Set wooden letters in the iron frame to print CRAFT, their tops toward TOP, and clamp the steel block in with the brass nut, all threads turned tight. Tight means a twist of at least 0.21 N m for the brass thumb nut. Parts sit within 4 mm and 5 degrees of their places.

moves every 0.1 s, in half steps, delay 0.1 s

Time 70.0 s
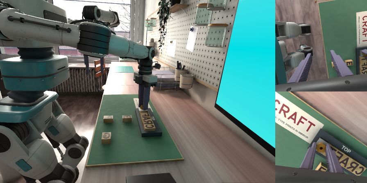C519 R511582422500600500546500411028e471503359 L449543435500600500599500514058e459473510

R500500500500614500500
R500500500500616500500
R500500500500616500500
R500500500500616500500
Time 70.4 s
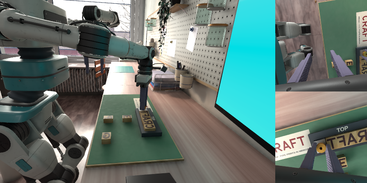C519 R511582422500600500462500407028e471504359 L449543435500600500599500514058e459473510

R500500500500614500500
R500500500499614502500
R502500501499616502500
R502500501500616500500
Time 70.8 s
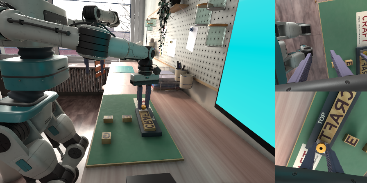C519 R511582421500600500405500469028e471505359 L449543435500600500599500514058e459473510

R502500501500616500500
R502500501500616500500
R502500501500616500500
R502500501500614500500
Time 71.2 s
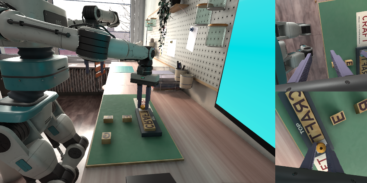C519 R511582421500600500415500553028e471506359 L448543435500600500599500514058e459473510

R502500501500614500500
R502500501500616500500
R502500501499616502500
R502500501499616502500
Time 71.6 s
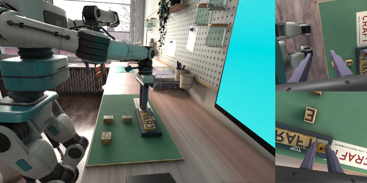C519 R511582422500600500486500599028e470507358 L449543435500600500599500514058e459473510

R503500499498616499500
R503500499498616499500
R503500499497616501500
R503500499497614501500
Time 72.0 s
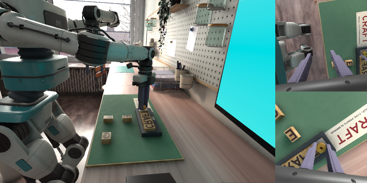C519 R511582422500600501567500574028e470509359 L449543435500600500599500514058e459473510

R503500499498606499512
R503498499500568500500
hold
R503498499500504500500
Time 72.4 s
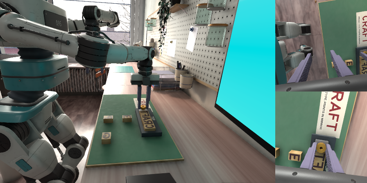C519 R511583422500600500599500511028e470510359 L449543435500600500599500514058e459473510

hold
R497502501
R497502501500490500500
R500502500500450500500
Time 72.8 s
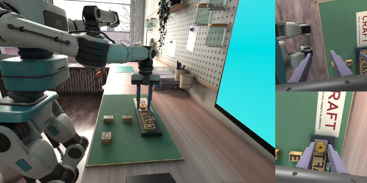C519 R511582422500600500600500509040e470510359 L449543435500600500599500514058e459473510

R500500500500408500500
R500498500500388500500
R500498500500384500500
R500500500500384500500
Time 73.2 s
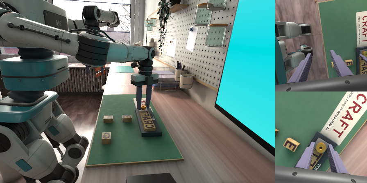C519 R511582422500600500578500563040e470509359 L449543435500600500599500514058e459473510

R500500500500384500500
R500500500500384500500
R500500500502384501500
R500500500502384501500
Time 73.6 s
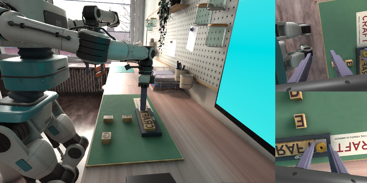C519 R511582422500600499501501600040e471507359 L449543435500600500599500514058e459473510

R501500498500384500500
R500500500500382500500
R499500502502382501500
R500500500502384501500
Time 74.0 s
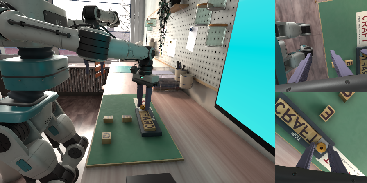C519 R511582422500600499423500564040e471506359 L449543435500600500599500514058e459473510

R501500498502384501500
R500500500500384500500
R500500500501384498500
R500500500502384501500
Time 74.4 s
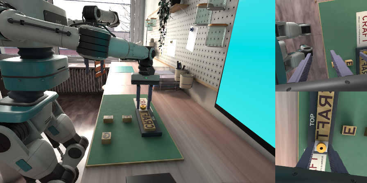C519 R511582421500600500402500482040e471505359 L449543435500600500599500514058e459473510

R500500500500384500500
R499500502500384500500
R500500500500384500500
R500500500500384500500
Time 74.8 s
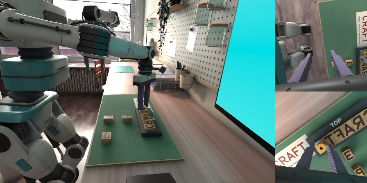C519 R511582422500600500451500413040e471504359 L449543435500600500599500514058e459473510

R500500500500384500500
R500500500500384500500
R500500500500392500481
R500500500500432500500
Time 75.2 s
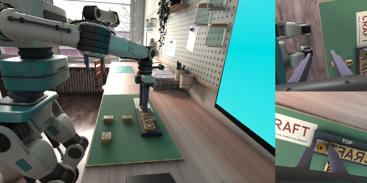C519 R511582422500600500536500407040e471503359 L449543435500600500599500514058e459473510

R500500500500476500500
R500500500500496500500
hold
hold
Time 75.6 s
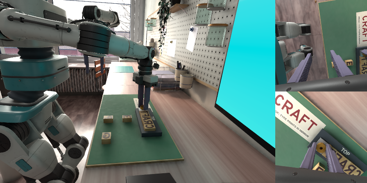C519 R511582422500600500563500422028e471503359 L449543435500600500599500514058e459473510

R500500500500508500500
R500500500500548500500
R500500500500590500500
R500500500500608500500
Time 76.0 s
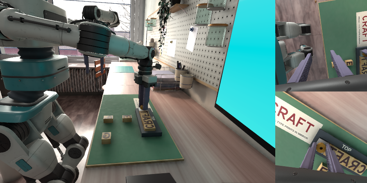C519 R511582422500600500542500409028e471503359 L449543435500600500599500514058e459473510

R500500500500610500500
R500500500500610500500
R500500500499612502500
R500500500499612502500
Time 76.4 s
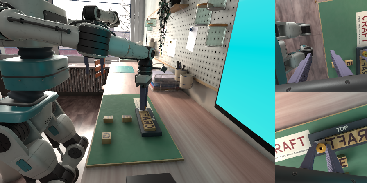C519 R511582422500600500461500408028e471504359 L449543435500600500599500514058e459473510

R500500500500612500500
R500500500498612499500
R502500501497612501500
R502500501500612500500
